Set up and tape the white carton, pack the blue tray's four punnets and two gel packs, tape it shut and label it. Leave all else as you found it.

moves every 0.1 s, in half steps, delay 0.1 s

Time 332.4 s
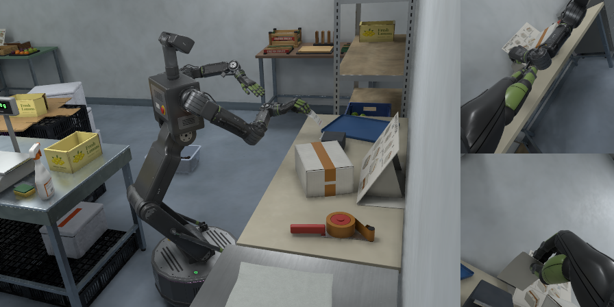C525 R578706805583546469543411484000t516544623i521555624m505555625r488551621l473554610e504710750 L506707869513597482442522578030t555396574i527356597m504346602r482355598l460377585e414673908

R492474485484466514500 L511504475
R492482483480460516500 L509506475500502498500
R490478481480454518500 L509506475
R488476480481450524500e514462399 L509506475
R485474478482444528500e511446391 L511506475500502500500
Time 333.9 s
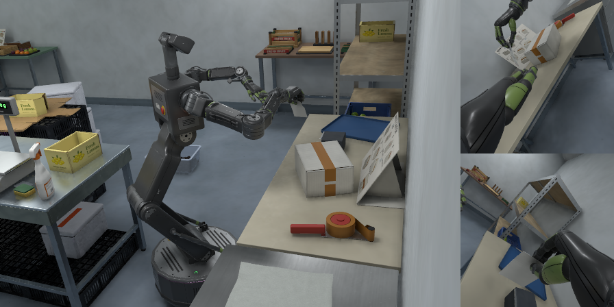C525 R561692793537581545542442570000t516544623i521555624m505555625r488551620l473554610e502675685 L514713854512597481445523580030t555396574i527356597m504346602r482355598l460377585e425675904

R477500487513476506500e486500484 L501500494500502500500
R477502489516476504500e485526490 L501500494
R475502491516476502500t501510496m500495498l500499500e486540496 L501498494
R475502493516476502500e488546501 L500500496
R469504492520470498500e483562504 L501502494
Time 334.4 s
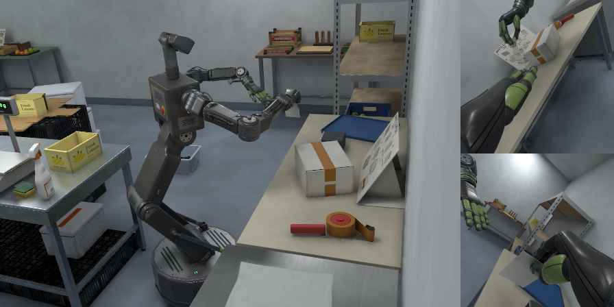C525 R554692790520576562528435570000t516544623i521555624m505555625r488551620l473554610e498677681 L515713852512597481446522581030t555396574i527356597m504346602r482355598l460377585e426675903

R461506491529462493500e480584514 L503502490
R459506489536460488500e477602527 L503502488
R461508489534464484500e476608545 L504504486
R463508493532466482500e481602560 L506502487500502498500
R466508498528468481500e488588569 L506502487
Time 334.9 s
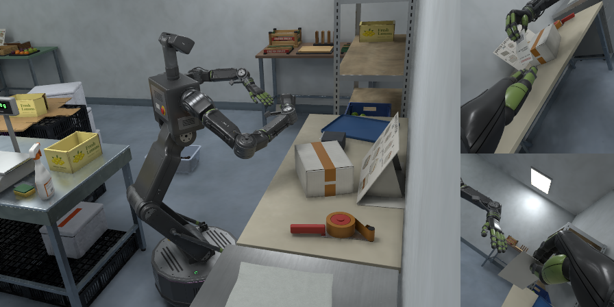C525 R545693788502556583502417556000t516544623i521555624m504555625r488551620l473553610e492699686 L516714849512597481446522581030t555396574i527356597m504346602r482355598l460377585e428676902

R474506501522474485500e495564560 L503502490
R484502502e500530534
hold
hold
hold
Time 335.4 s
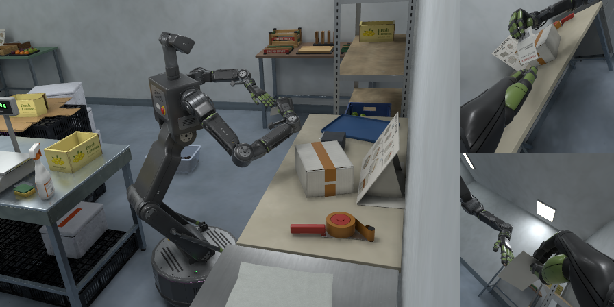C525 R540694788492542591485410540000t516544623i521555624m504555625r488551620l473553610e489713696 L518715847512597481446523581030t555396574i527356597m504346602r482355598l460377585e430676901

hold
hold
R496498503 L496498501
R495498505 L496498503
hold
hold
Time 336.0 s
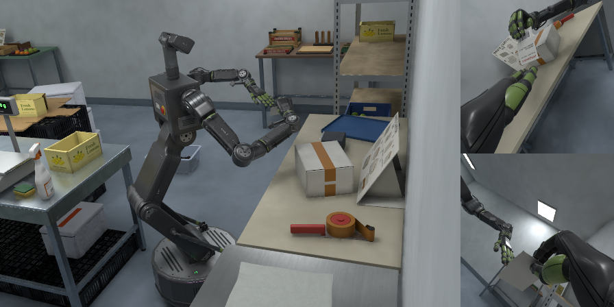C525 R539694788492542590485410541000t516544623i521555624m504555625r488551620l473553610e489713697 L517715847512597481446523581030t555396574i527356597m504346602r482355598l460377585e430676901

hold
Rt501509496i499491497m500495497 B500499500
B499494499
B499485498
B498475496
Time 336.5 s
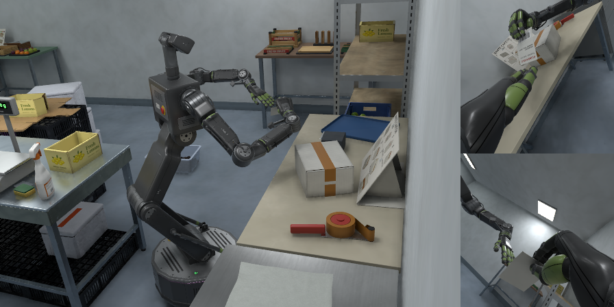C525 R539694787492543590485410541000t516543623i521554625m504554624r488551620l473553610e490713696 L518715847513597481447523581030t555396574i527356597m504346602r482355598l460377585e430676900

B497466494
B496458493
B495452492
B494447492
B494443491
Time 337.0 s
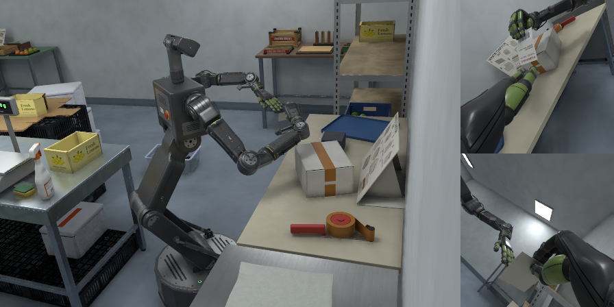C525 R548694763494542590486410541000t515543623i520554625m504554624r488551620l473553610e495713676 L528715823512597481449523583030t555396574i527356597m504346602r482355598l460377585e440676882

B494441490
B494440490
B494440490
B494443491
B495447491
